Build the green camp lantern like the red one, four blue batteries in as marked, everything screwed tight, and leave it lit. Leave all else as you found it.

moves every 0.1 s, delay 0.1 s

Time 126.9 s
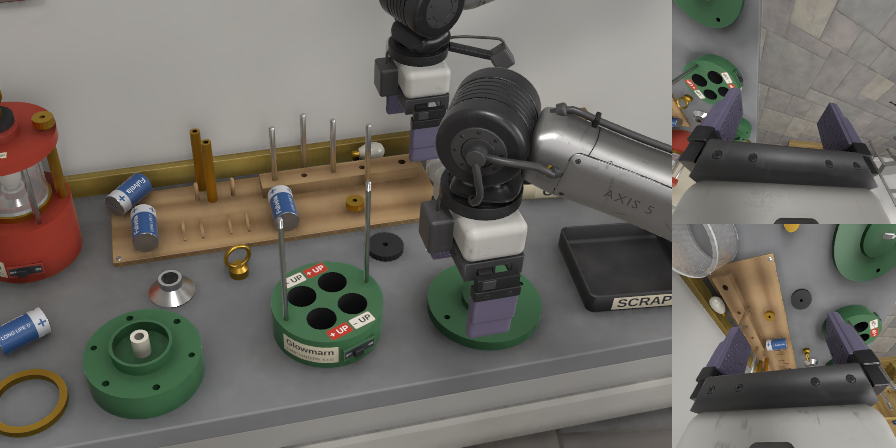C540 R521657480500600500521500402094e592603521 L528645399500600500521500402094e604609371

hold
R507499498500502500500 L509501495
R518497496500504500500 L522502487
R534497493500509500500 L539504477
R546495490500514500500 L550505471
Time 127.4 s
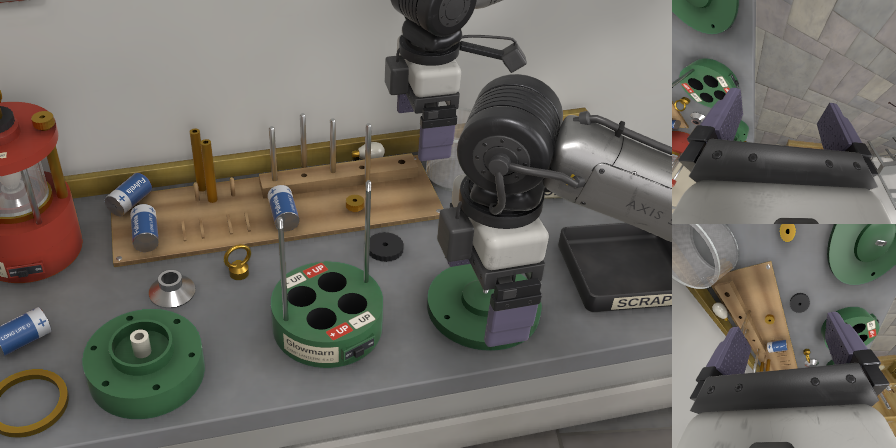C540 R528656479500600500514500401094e598604522 L536646394500600500521500402094e613612367

R553494488500518500500 L556505467
R554493488500520500500 L557505466
R553493489500519499500 L557505466
R551493489500518499500 L557505467
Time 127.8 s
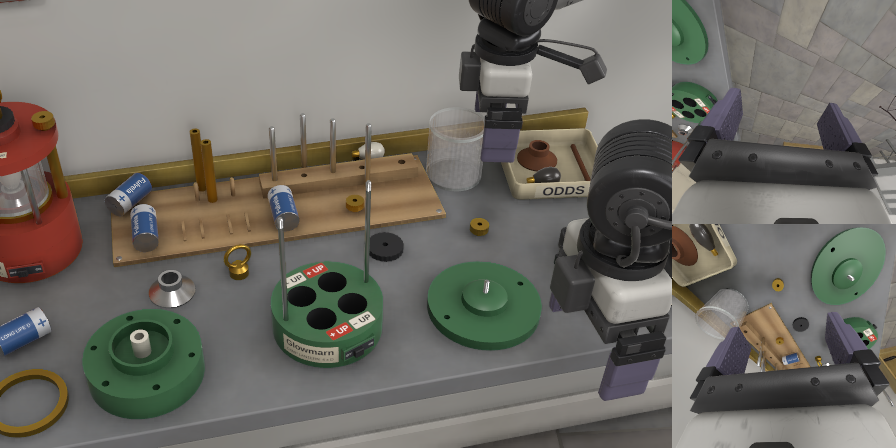C540 R551653474500600500487500401094e618606521 L560648380500600500521500402094e637615355

R544494490500514500500 L557505467
R533496493500509500500 L557505466
R519498496500505500500 L556505466
L555505467
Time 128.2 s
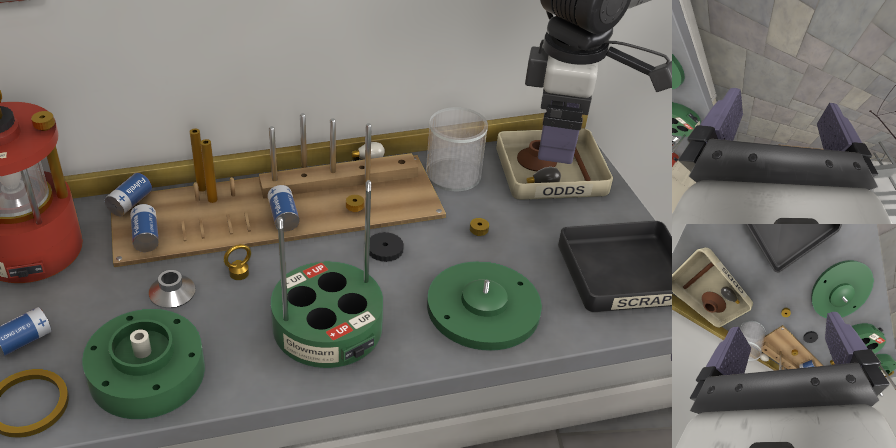C540 R565651471500600500472500404094e631606519 L584650365500600500521500402094e663610343

L548504472
L537503478
L522502487
L509501495
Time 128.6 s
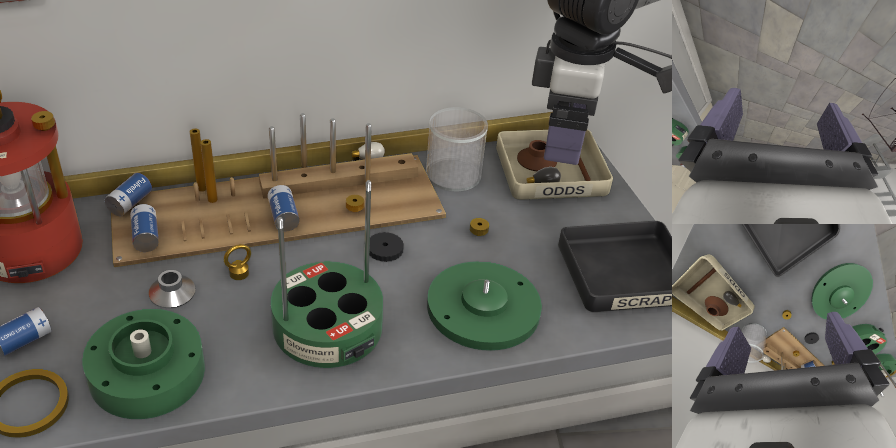C540 R566651470500600500472500404094e632606519 L601651356500600500521500402094e680601335

hold
L499500500
hold
B501500498
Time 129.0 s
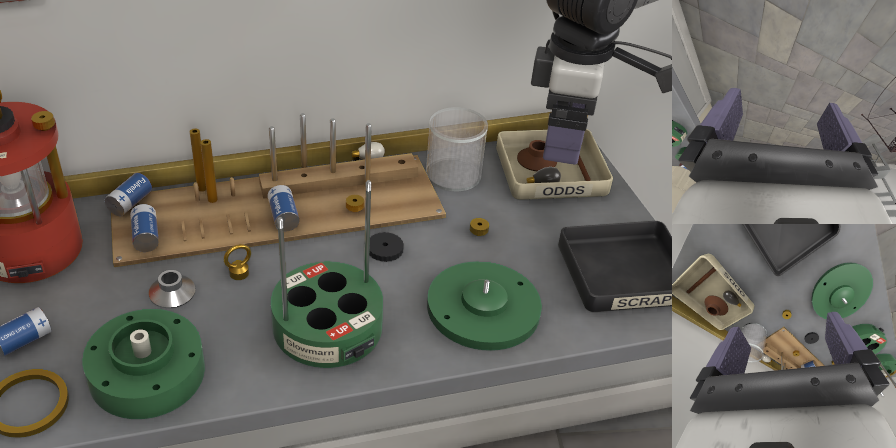C540 R566651470500600500472500404094e631606519 L601651355500600500521500402094e680601335

B503500493
B506500487
B510500479
B514500472
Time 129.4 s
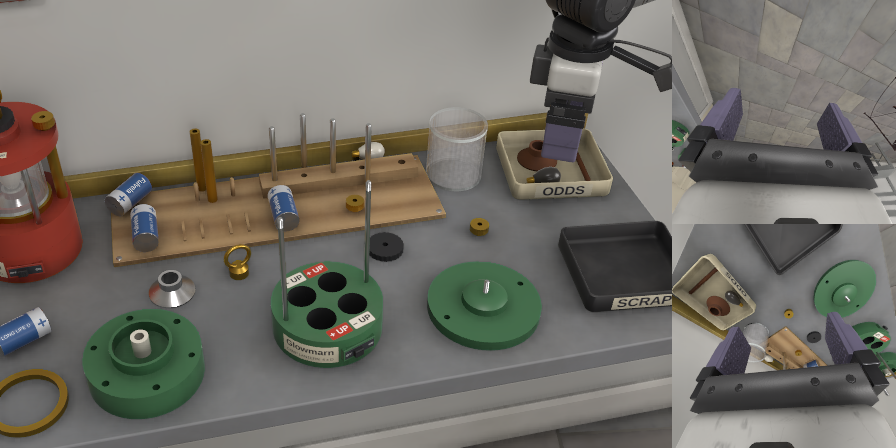C540 R565651472500600500468500405094e633606518 L596651356500600500518500402094e674601333

B518501465
B521501459
B525502454
B528504448
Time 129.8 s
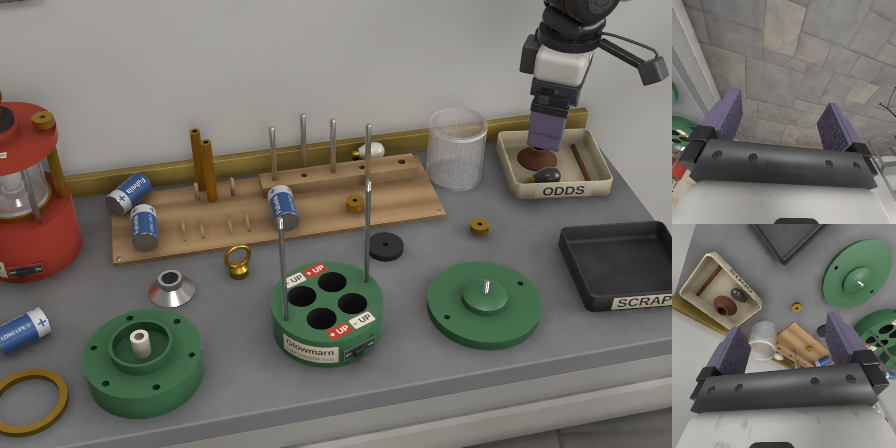C540 R563651479500600500457500410094e635606516 L580651359500600500506500400094e655601327

B532505442
B536506437
B539509432
B542513428
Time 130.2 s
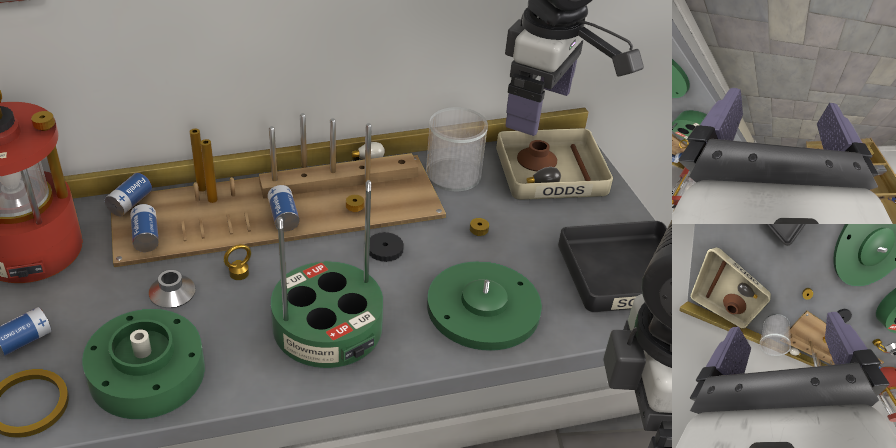C540 R559651486500600500442500419094e637606510 L554651366500600500488500401094e622601320

B544516424
B546519421
B548522419
B549527417
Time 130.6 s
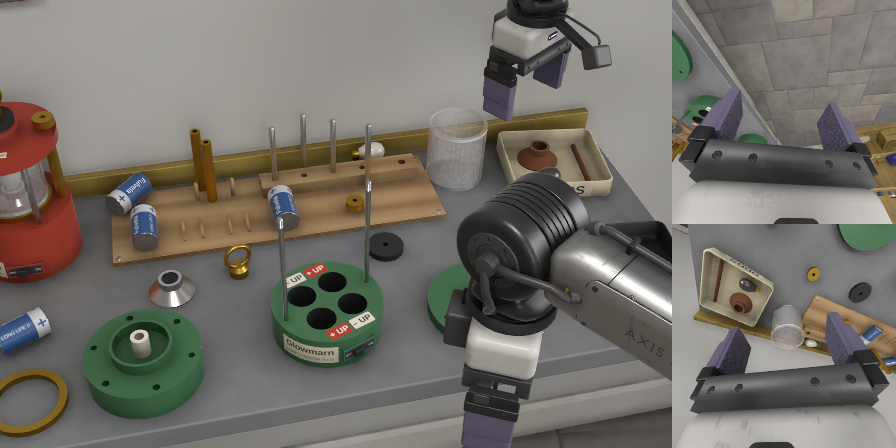C540 R556651492500600500424500435094e637606497 L523651376500600500465500406094e579601316

B548531415
B547534413
B545537413
B542540414
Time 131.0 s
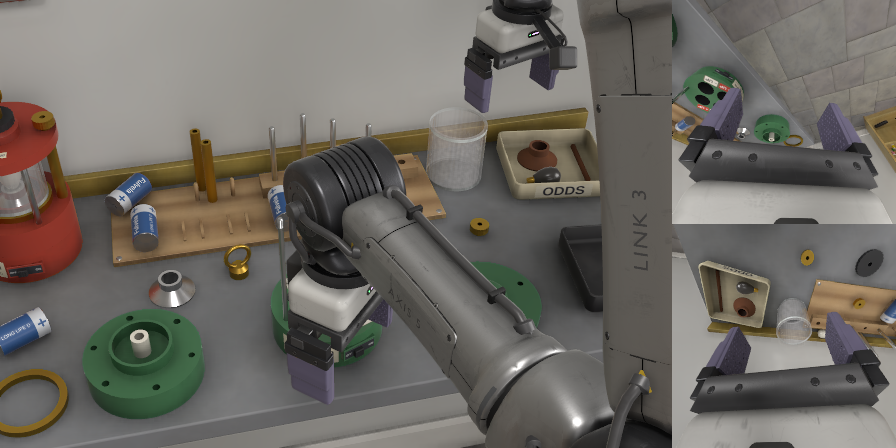C540 R552651493500600500410500456094e632606477 L491651389500600500442500418094e530601317

B539542415
B535544415
B531544417
B528544420
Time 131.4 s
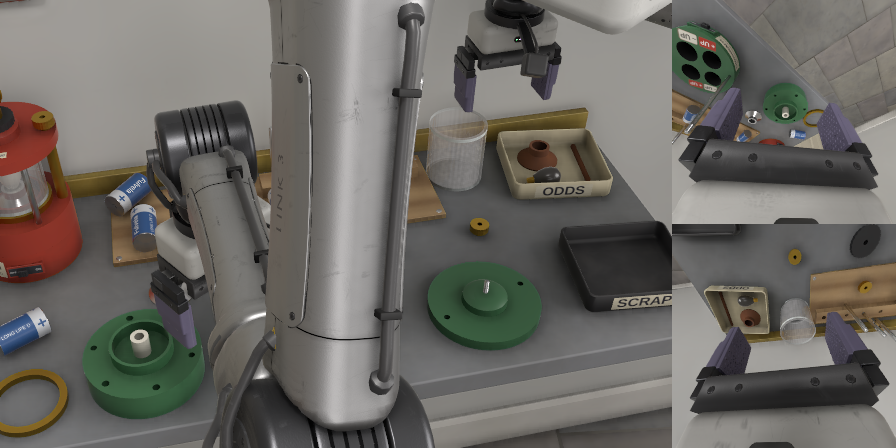C540 R550651489500600500402500480094e624606454 L465651403500600500424500435094e484601324

B523543423
B519542426
B516539431
B512536435
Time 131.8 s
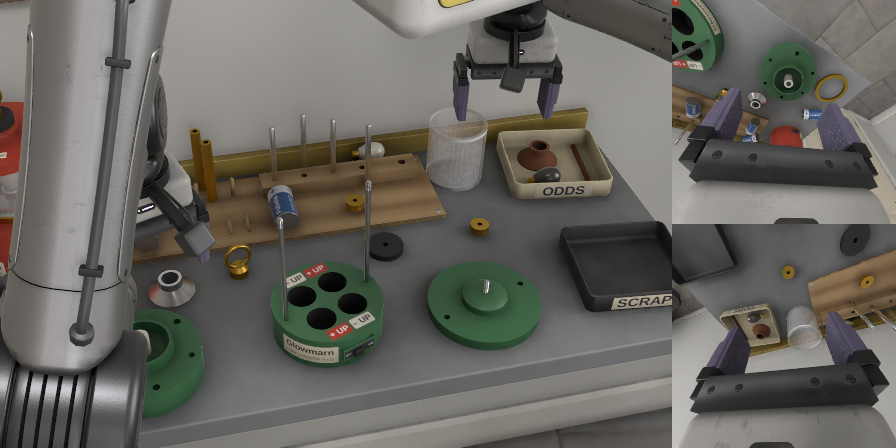C540 R549651481500600500400500502094e613606431 L447651416500600500412500453094e449601335

B509533440
B507530445
B505526451
B503523457
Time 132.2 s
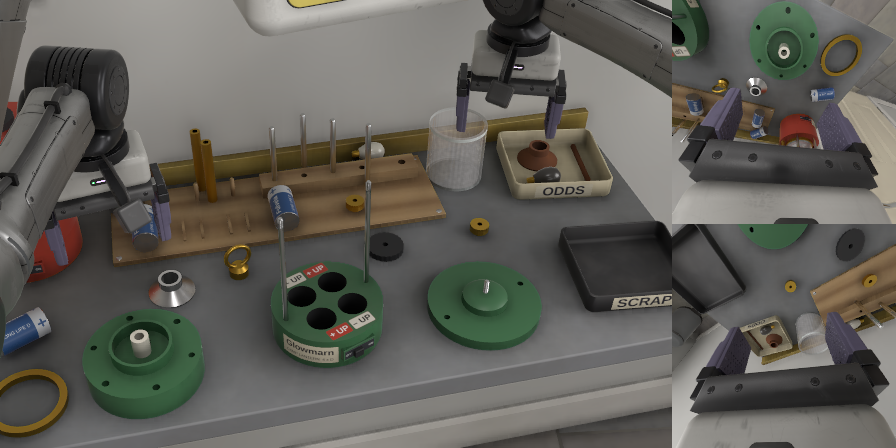C540 R548651473500600500402500518094e604606413 L438651426500600500405500469094e426601345

B502519463
B501515469
B501512476
B501509483
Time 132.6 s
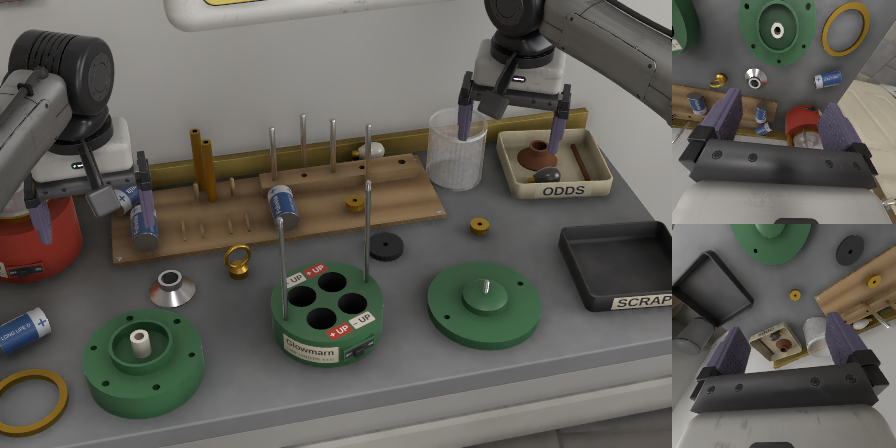C540 R549651468500600500404500527094e598606402 L434651431500600500402500478094e415601352

B500505490
hold
hold
hold
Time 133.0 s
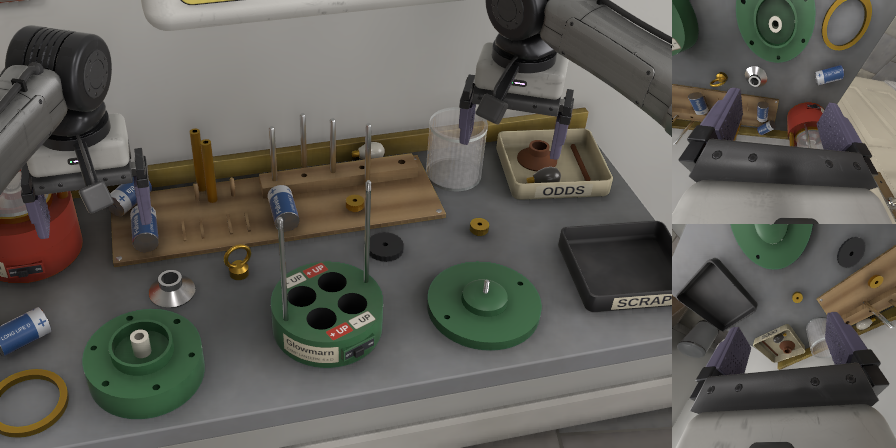C540 R549651467500600500404500529094e597606400 L434651432500600500402500480094e413601353

hold
hold
hold
hold
R500503500e500503500 L500503500e500503500
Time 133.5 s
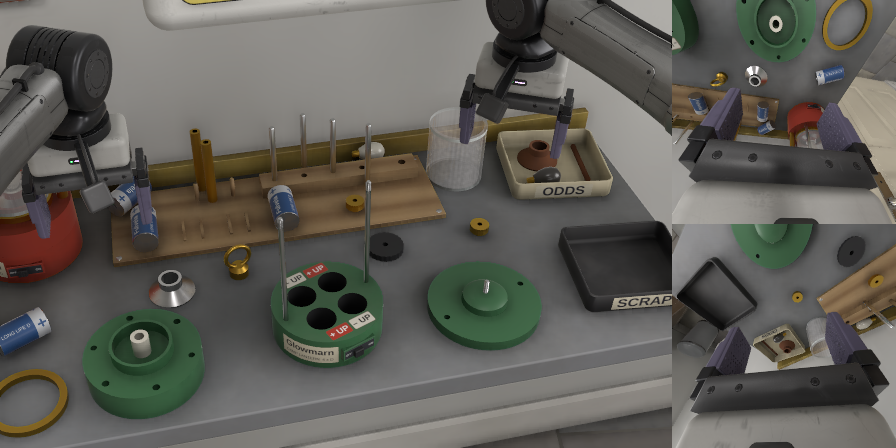C540 R549651467500600500404500529094e597606400 L434651432500600500402500480094e413601353

R500511500e500511500 L500511500e500511500
R500519500e500519500 L500519500e500519500
R500524500e500522500 L500523500e500522500
R500524500e500522500 L500524500e500522500
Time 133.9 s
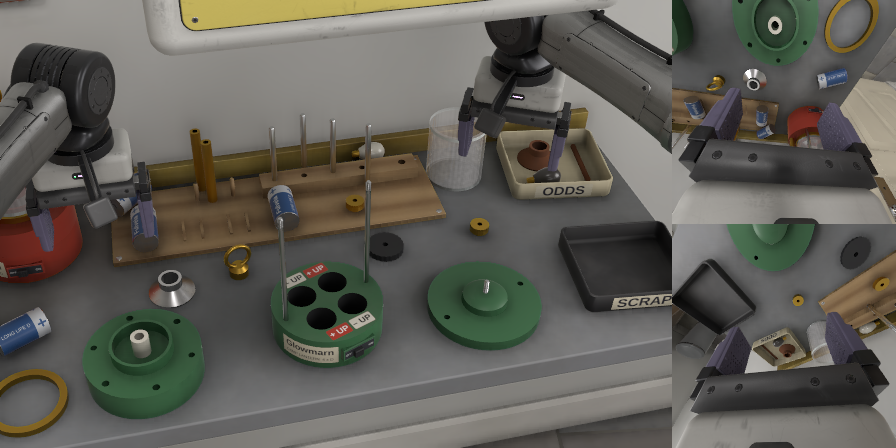C540 R549658467500600500404500529094e597612400 L434658432500600500402500480094e413608353

R500521500e500521500 L500522500e500521500
R500515500e500519500 L500515500e500519500
L500506500
hold
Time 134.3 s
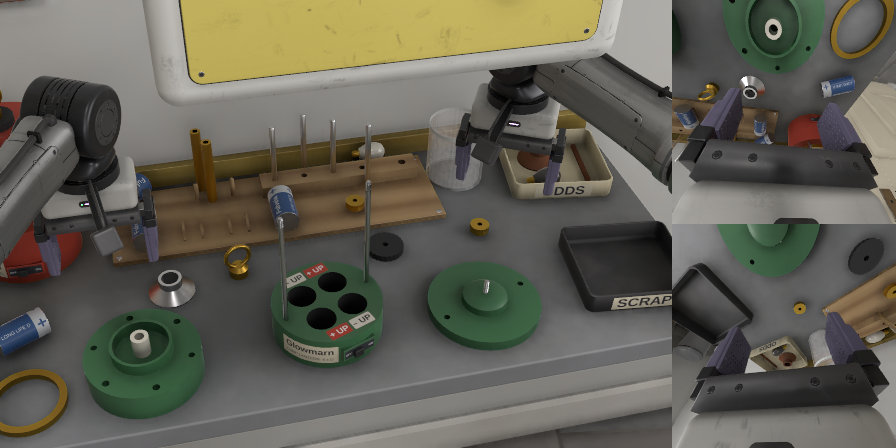C540 R549665467500600500404500529094e597620400 L434665432500600500402500480094e413615353

R500500500
hold
hold
L501504517503500501460
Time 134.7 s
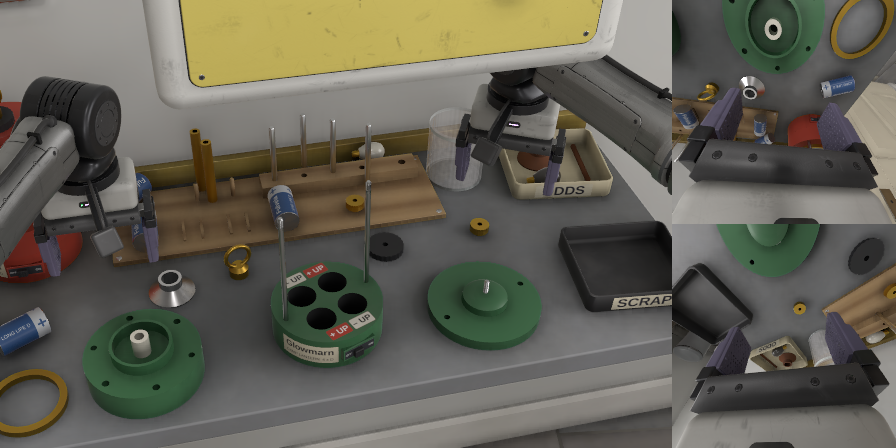C540 R549665467500600500404500529094e597619400 L434665432500600500402500480094e413615353

L501508535507500502460
L502510554513500503460
L502512563517500503463
L503519563518500504500
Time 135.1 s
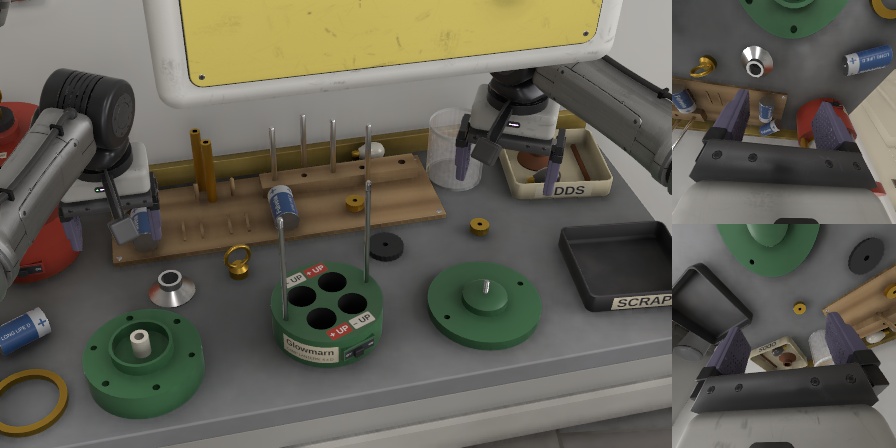C540 R549665467500600500404500529094e597619400 L434669452497599516402500480068e416621366

L503525557517500504500
L502530535512500502500
L500530514506500501500
L499520501
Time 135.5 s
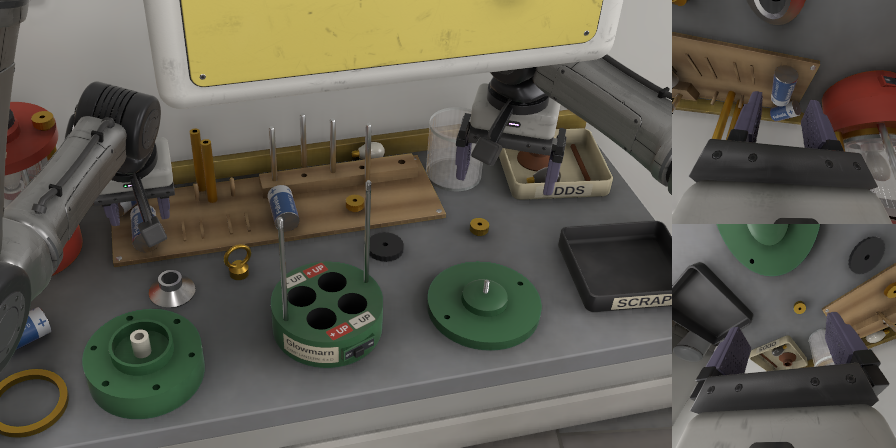C540 R549665467500600500404500529094e597619400 L435681469493594533402500480050e421625374

L500507499501500500500
hold
L500500499
hold
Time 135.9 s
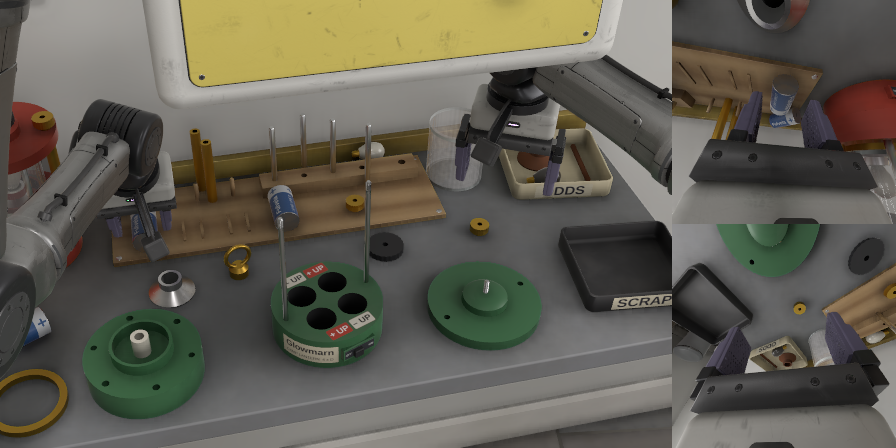C540 R549665467500600500404500529094e597619400 L435682468493594534402500480050e422625374

hold
L500511500
L500521499
L501524499
L501520500
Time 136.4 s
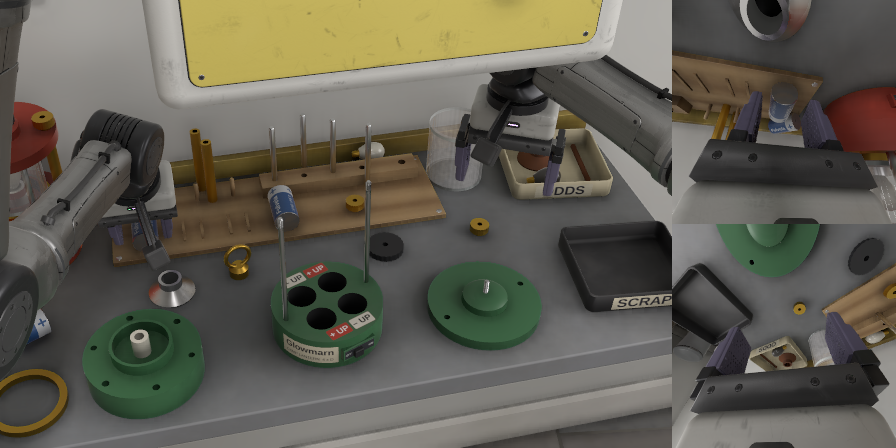C540 R549665467500600500404500529094e597619400 L435688468493594534402500480050e423625375

L500512500
hold
hold
L500500500500500500477
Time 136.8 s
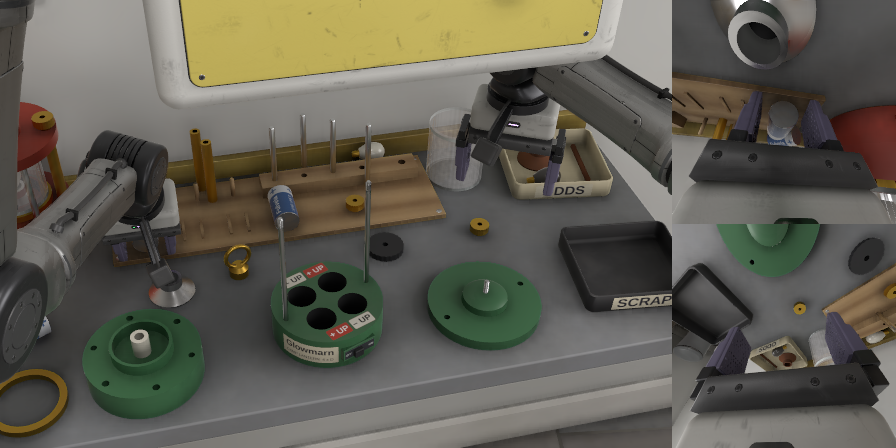C540 R549665467500600500404500529094e597619400 L435692468493594534402500480050e423626376

hold
hold
hold
hold
hold
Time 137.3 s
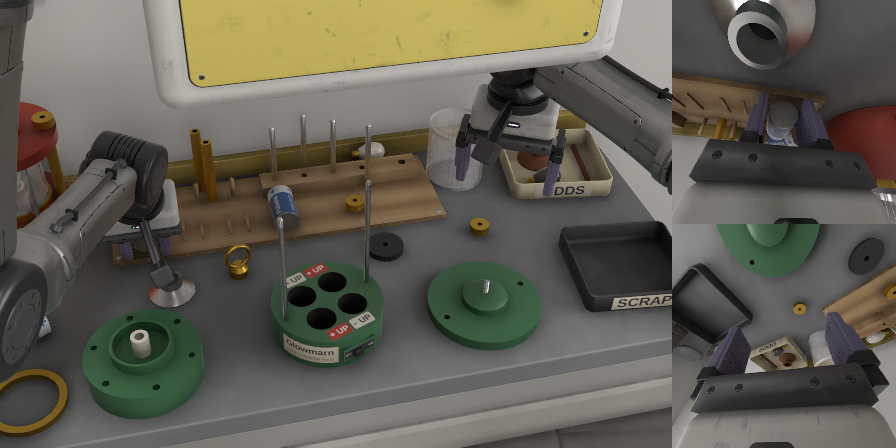C540 R549665467500600500404500529094e597619400 L436692468493594534402500480033e423626376

hold
L500500500500500500493
hold
L500500500500500500504
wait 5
L500491500
L500483500
L500480500500505502500
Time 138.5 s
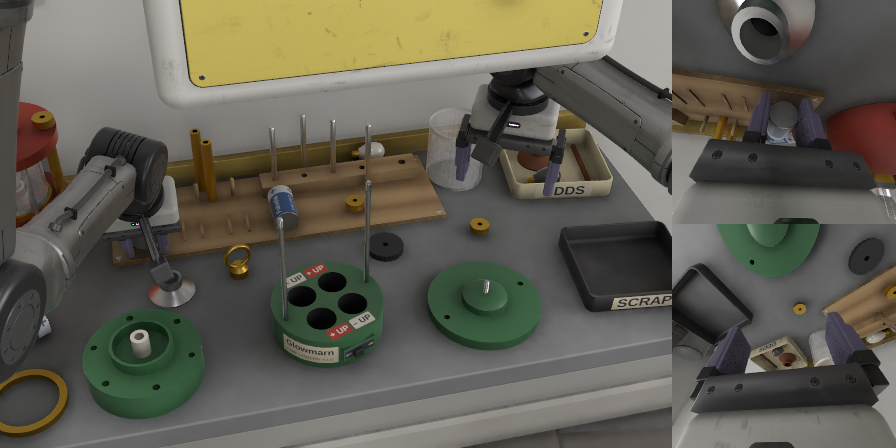C540 R549665467500600500404500529094e597619400 L436689468493594534402500480032e423625375

L501481499499511504500
L503479498499518507500
L506476498499524509500
L509471496499531512500
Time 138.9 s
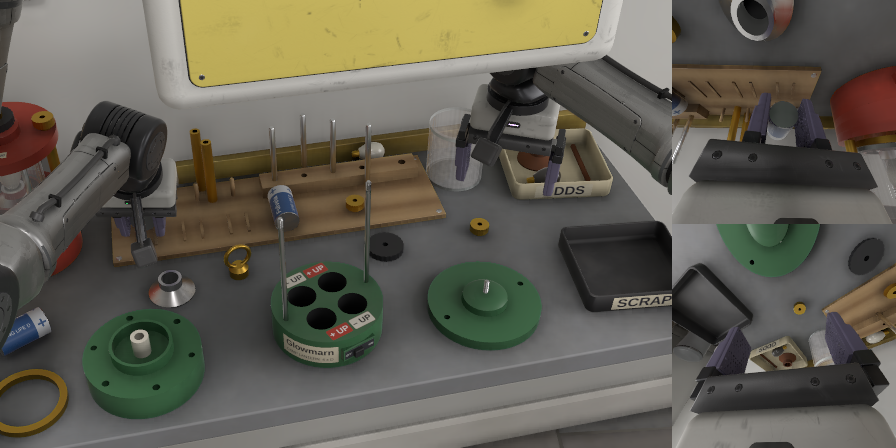C540 R549665467500600500404500529094e597619400 L437680467493594534401490504032e415623375

L512468495498536514500
L515467493498540516500
L517468492498542517500
L518469491499543518500
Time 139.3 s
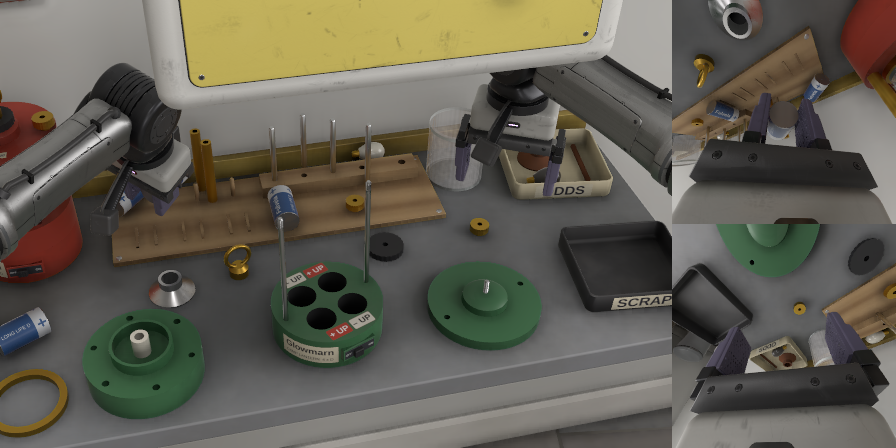C540 R549665467500600500404500529094e597619400 L443666464491593537423470557032e402619379

L520471490499543519500
L522472489500542521500
L524473489500541522500
L527475488501540523500
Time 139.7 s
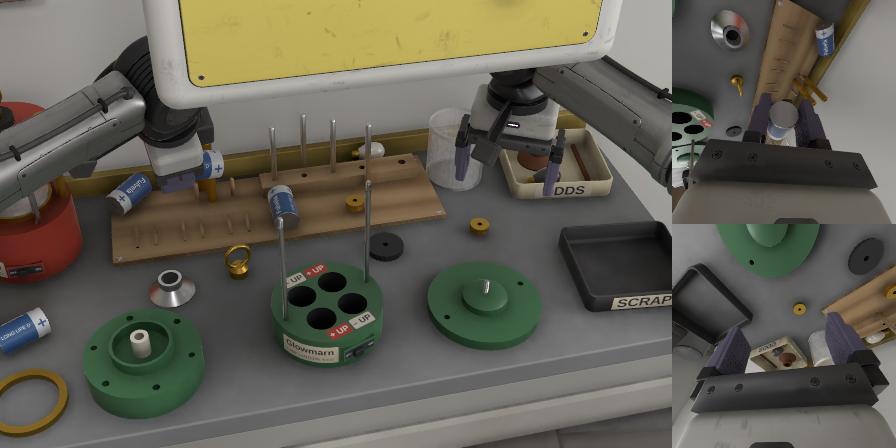C540 R549665467500600500404500529094e597619400 L452654460488590543482456588032e394616388

L529477487502539523500
L533480485502537525500
L536482483503535527500
L541487481505533529500
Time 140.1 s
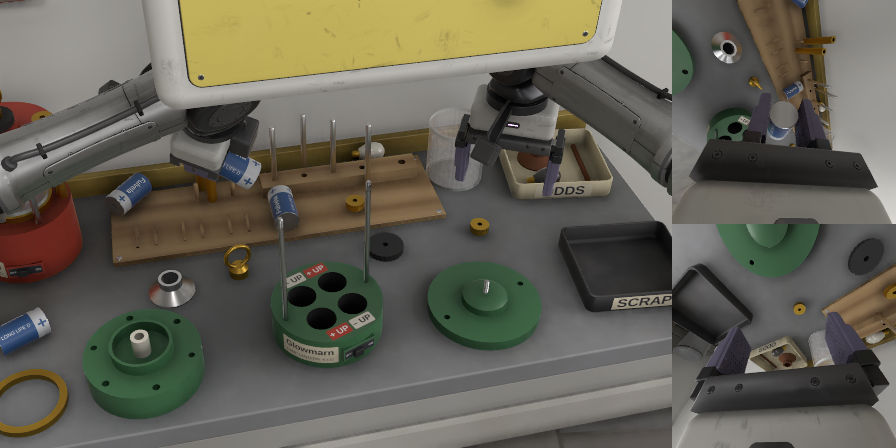C540 R549665467500600500404500529094e597619400 L466645453483582554547458578032e398618398

L544493479507530530500e538518509
L548503477509526531500e550522485
L551512475511521530500e555520465
L549523476513516528500e555514455
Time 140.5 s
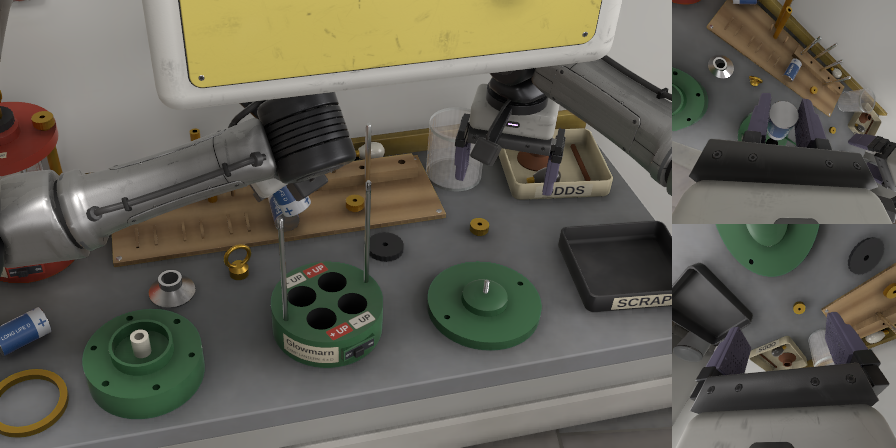C540 R549665467500600500404500529094e597620400 L485645443474564572586481548032e418626394

L543531479514511524500e550508455
L532535483514506518500e539504472
L521535489512503512500
L510530496508502507500
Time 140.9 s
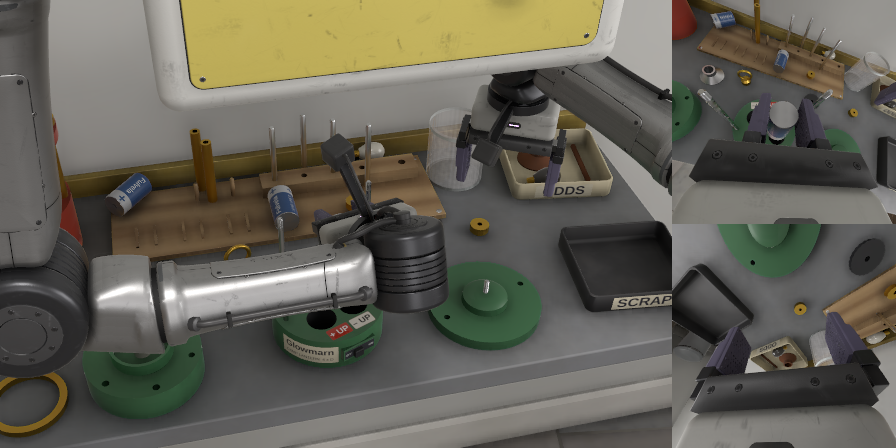C540 R549665467500600500404500529094e597620400 L500659436467539586593499536032e436629382

L504524499504501503500
L501519499
L500516500
L500509501500500500500
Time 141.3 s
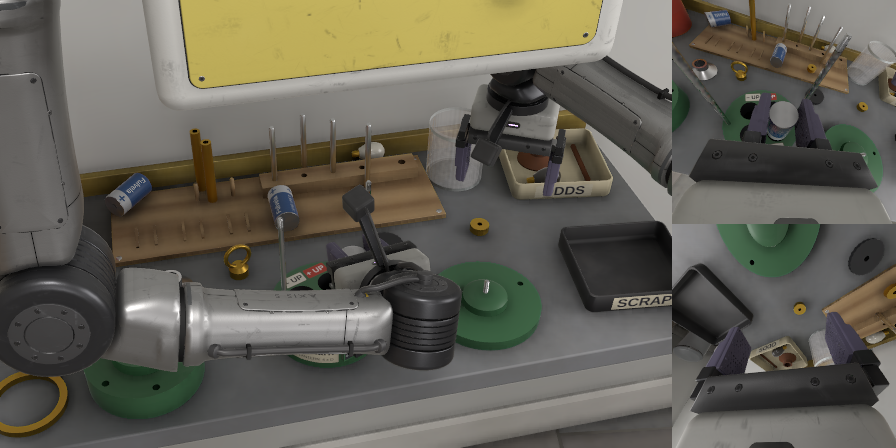C540 R549665467500600500404500529094e597620400 L501668435467535588594500535032e439629382

hold
L500500500
hold
L499501500
L499503500
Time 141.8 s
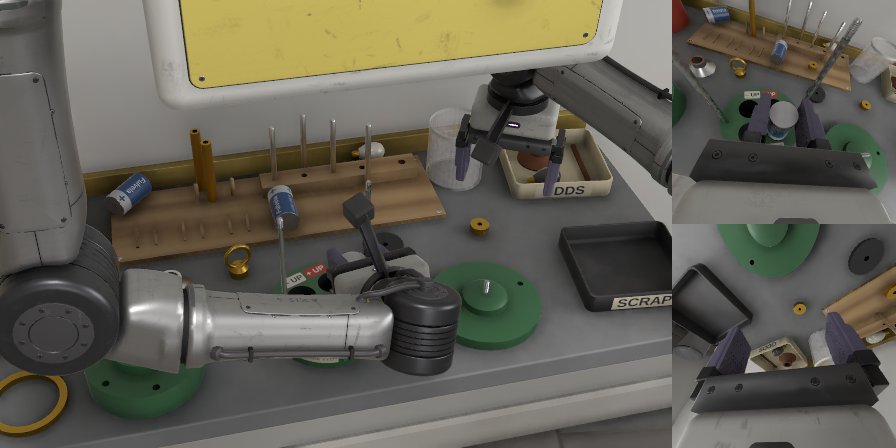C540 R549665467500600500404500529094e597620400 L501669436467535588594500535032e439629382

L500506501
L501507501
L500507501
L500504500
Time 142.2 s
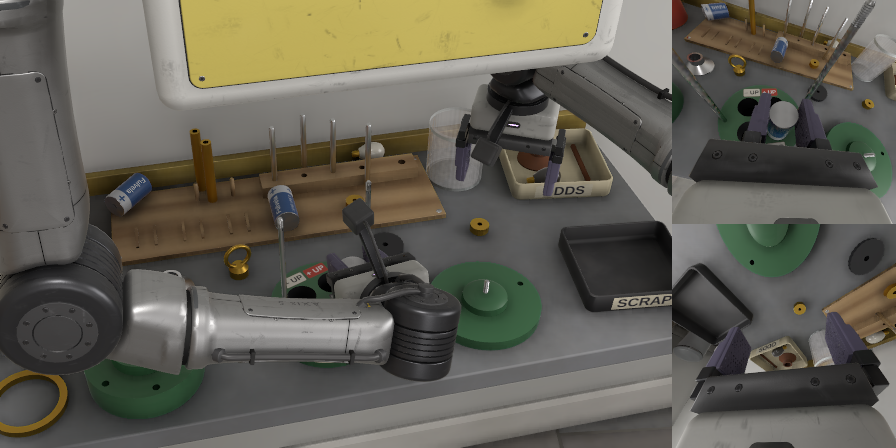C540 R549665467500600500404500529094e597620400 L501672436467535588594500535032e440629383

hold
hold
L500508500
L500516500
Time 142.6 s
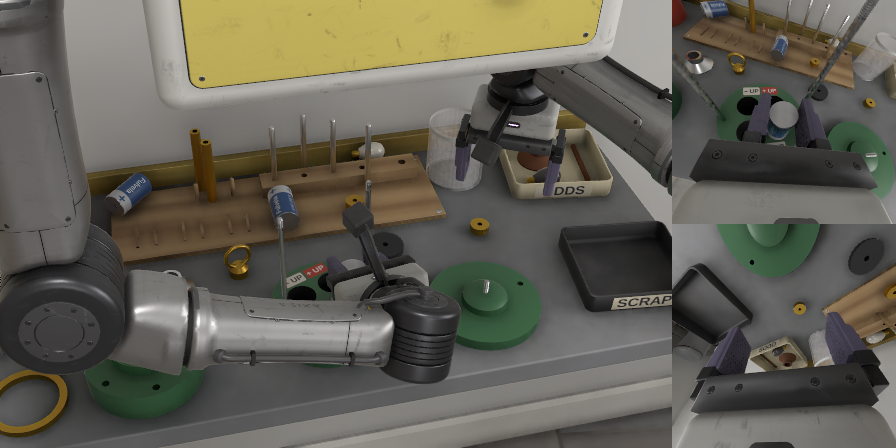C540 R549665467500600500404500529094e597620400 L501673436467535588594500535032e441629383

L500518500
L500516500
L500510500
hold
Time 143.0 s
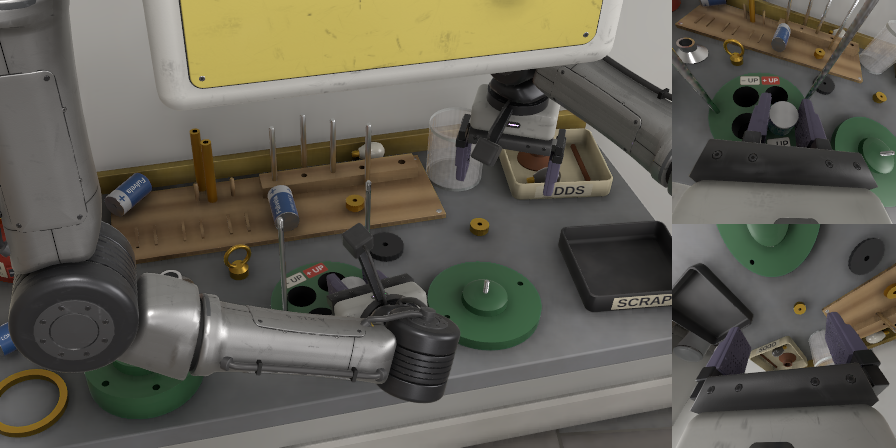C540 R549665467500600500404500529094e597620400 L501680436467534588594500535032e443629383

hold
L500500500
L500500500500500500510
L500500500500500500507
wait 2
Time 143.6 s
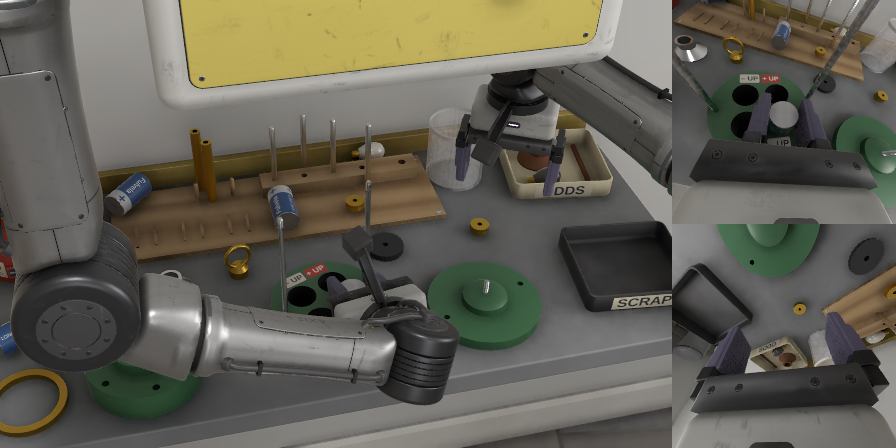C540 R549665467500600500404500529094e597620400 L501680436467535588594500535037e443629383

hold
hold
hold
hold
hold
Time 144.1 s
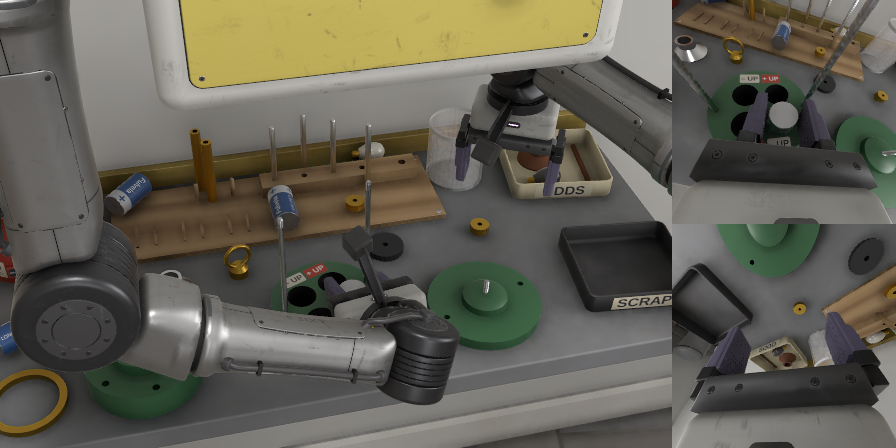C540 R549665467500600500404500529094e597620400 L501680436467535588594500535039e443629383

hold
hold
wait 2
L500489500
L500478500
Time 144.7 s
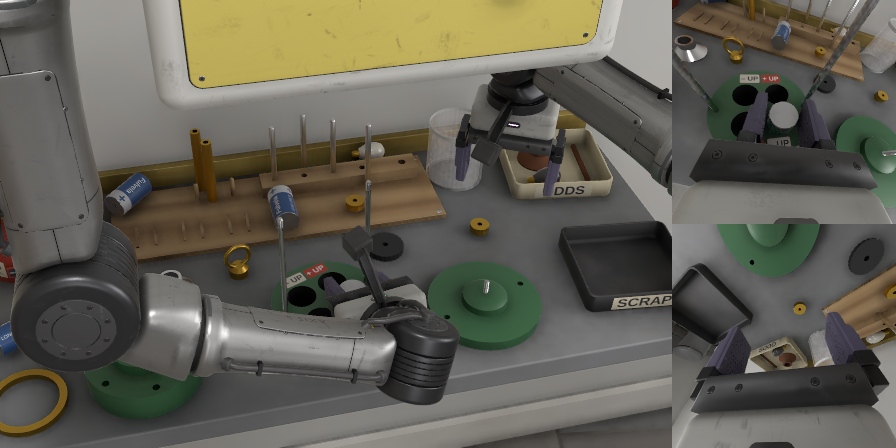C540 R549665467500600500404500529094e597620400 L501678436467535588594500535039e443629383

L499475499
L499477499500500500511
L498475499e491499500
L496470499e488499501
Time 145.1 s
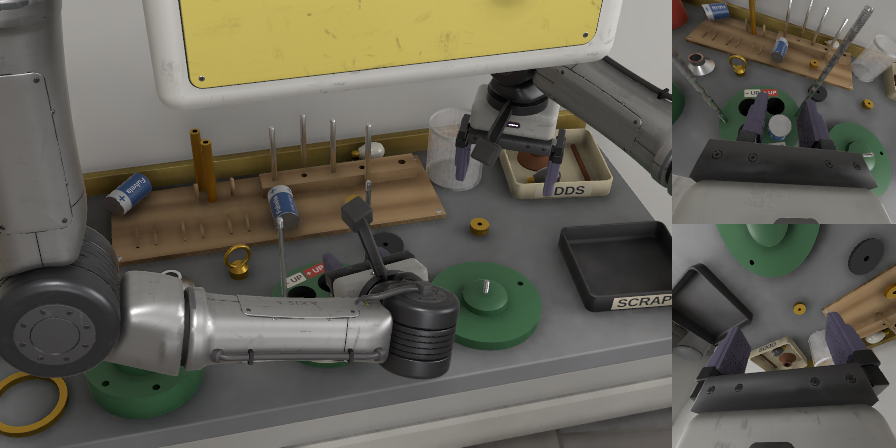C540 R549665467500600500404500529094e597620400 L501667436467535588594500535039e438629382

L491459500e484498496
L487449500e484497483
L484443502e484496481
L482441504e488494477
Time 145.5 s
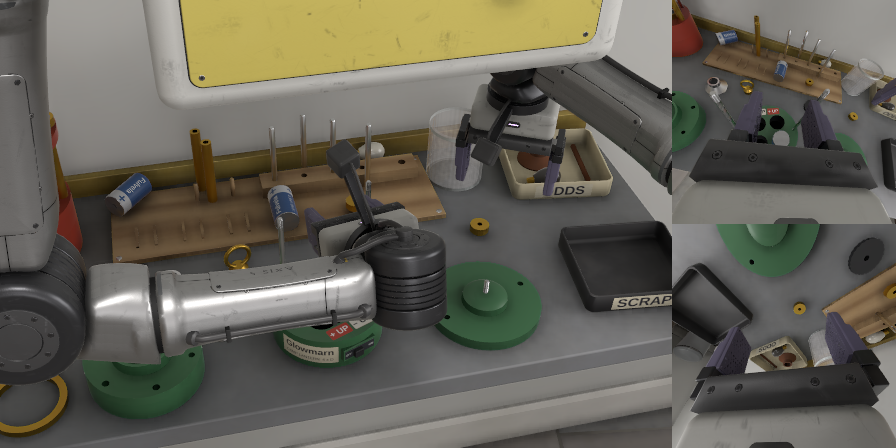C540 R549665467500600500404500529094e597620400 L496647436467536587594500535050e431628377

L479440509e489494483
L477441512e490497494
L474445519500500501500e490500506
L472451527499500500500e492502515
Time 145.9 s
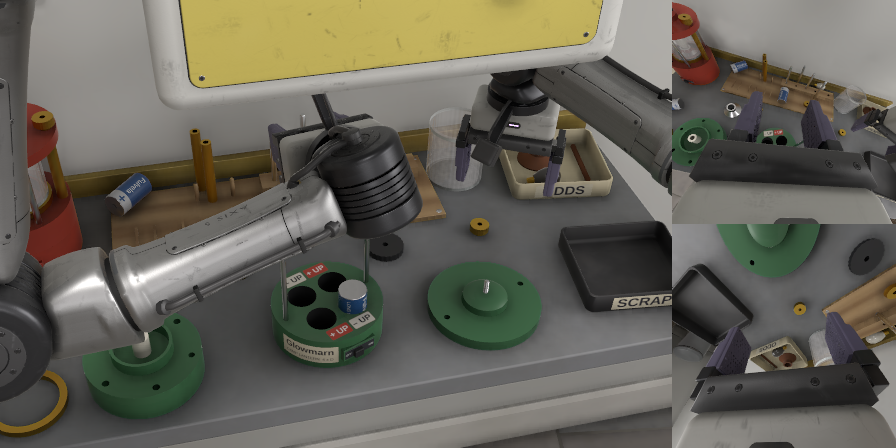C540 R549665467500600500404500529094e597620400 L486623441467536587594500535050e427626374

L472466537495500499500e492503524
L473485545491501498500e492503531
L480511548488502497500
L487534544487503496500
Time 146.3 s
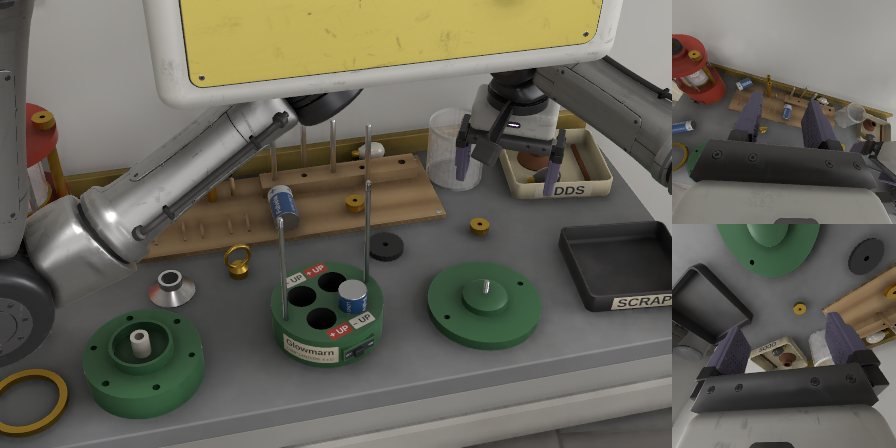C540 R549665467500600500404500529094e597620400 L476616459470547583594502533050e424627385

L495550537486503495500
L500558530485503495500
L505562524484504495500
L507563520484504495500
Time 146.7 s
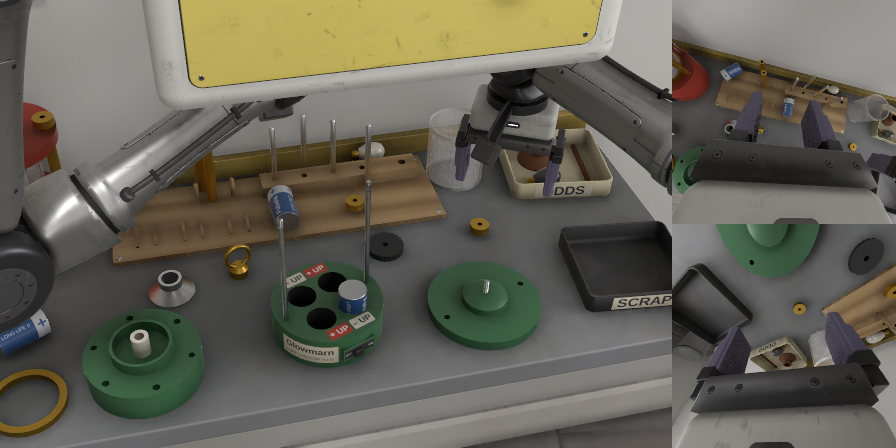C540 R549665467500600500404500529094e597620400 L475639472477566572596502528050e421627392

L509564516485504495500
L510564512486504495500
L510559508488503495500
L509552506491503496500
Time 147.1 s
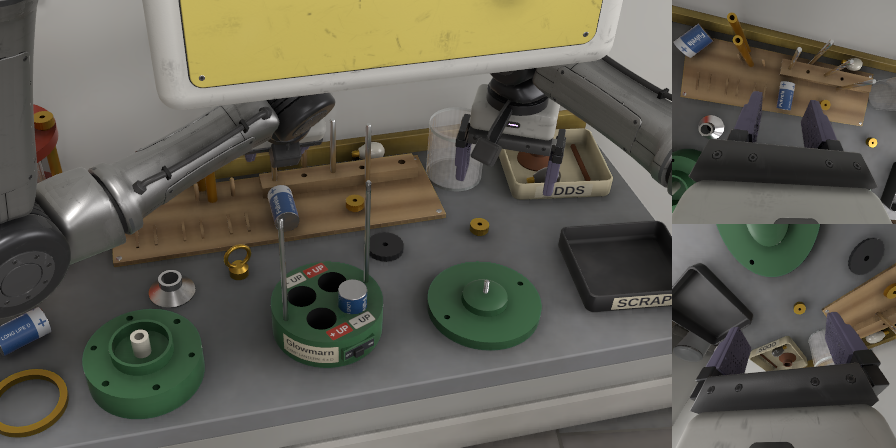C540 R549665467500600500404500529094e597620400 L479665478485580558597501523050e424627398

L506540503494502498500
L503529501496501499500
L502522499
L501519499499500499500
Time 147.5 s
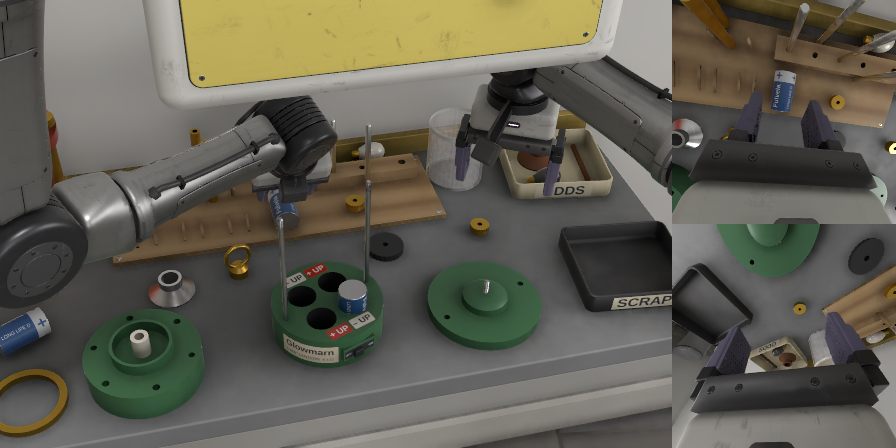C540 R549665467500600500404500529094e597620400 L481678479488584553598501521050e426628400

L500512499
hold
hold
hold
L500510500500501500500
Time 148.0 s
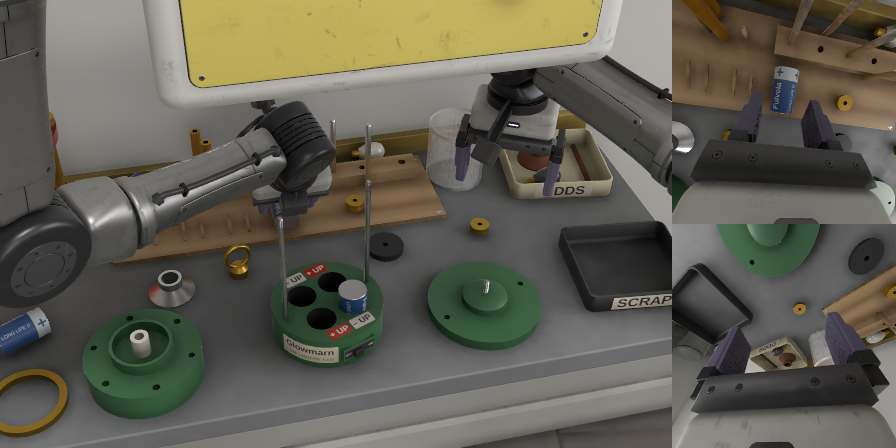C540 R549665467500600500404500529094e597620400 L481681479489584553598500521050e427628400

L500521500
L500524500
L501520499
L501512499
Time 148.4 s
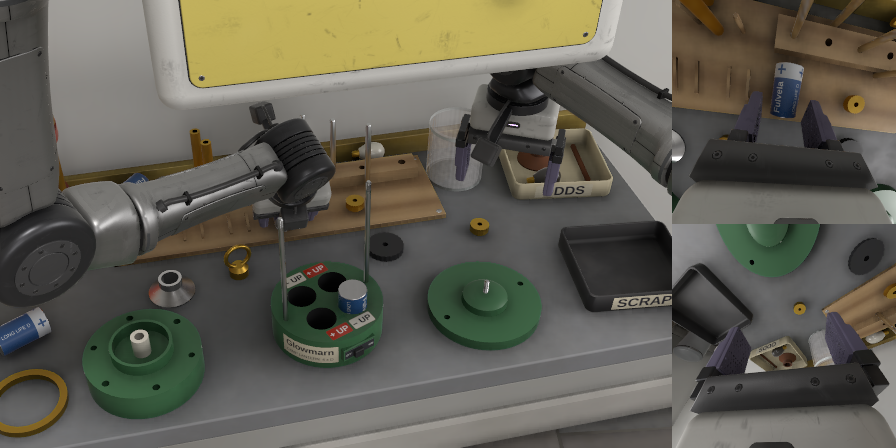C540 R549665467500600500404500529094e597620400 L481689479489584553598500520050e428628401

hold
hold
L499500500500500500478
hold
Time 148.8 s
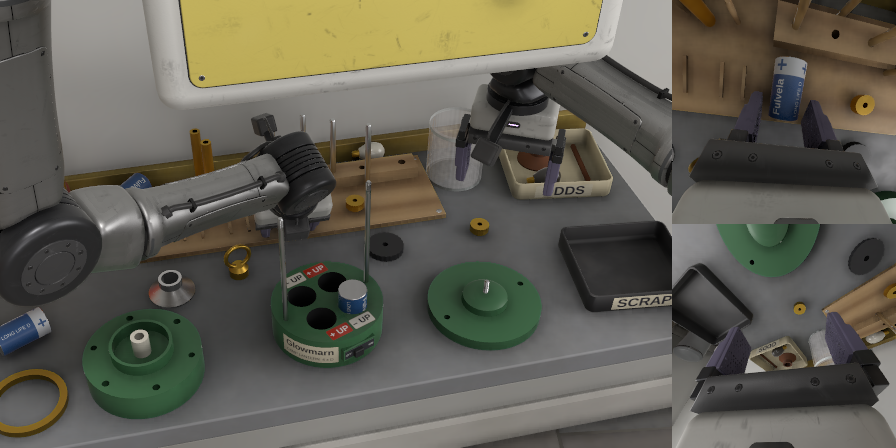C540 R549665467500600500404500529094e597620400 L481691479489584553598500520050e429628401

L500500500
hold
hold
hold
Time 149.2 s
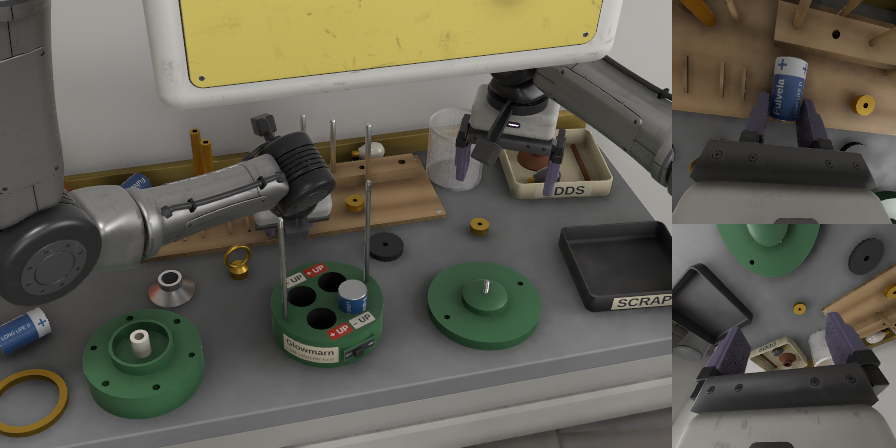C540 R549665467500600500404500529094e597620400 L481691479489584553598500520033e429628401

L500500500500500500492
hold
hold
L500500500500500500504
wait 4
L500487500499499499500e498500496
L501475498497498495500e494500494
L502469490490495487500e489499490
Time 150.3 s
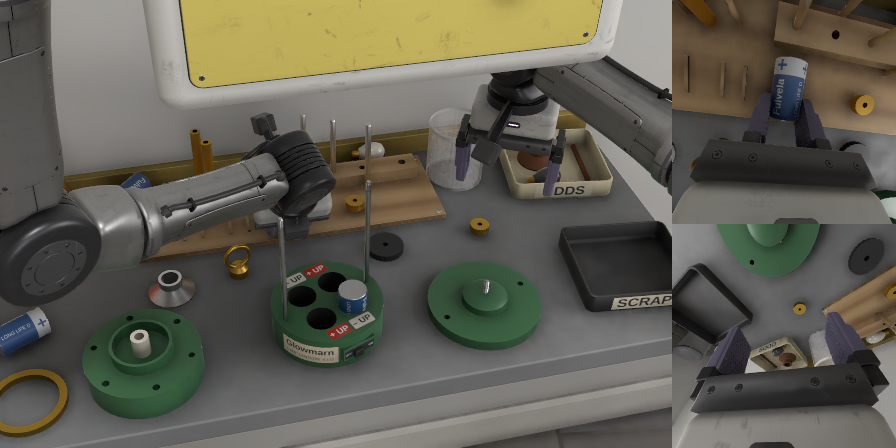C540 R549665467500600500404500529094e597620400 L481688479490585552598498521032e427628400

L504469480483491479500
L505474473479489475500
L506480470477488474500
L506484470476488476500
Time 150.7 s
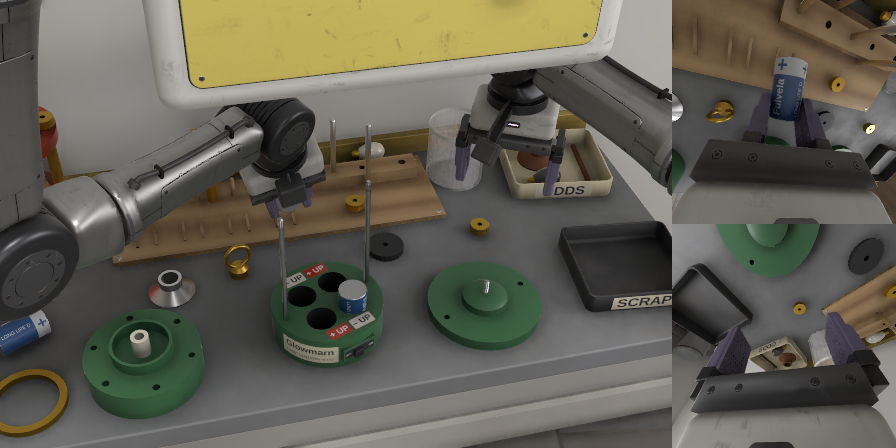C540 R549665467500600500404500529094e597620400 L482676470512595529590477537032e423628394

L506485469475488477500
L507485470473488478500e502500485
L506485470472488479500e505500485
L506485469471489481500e506500486
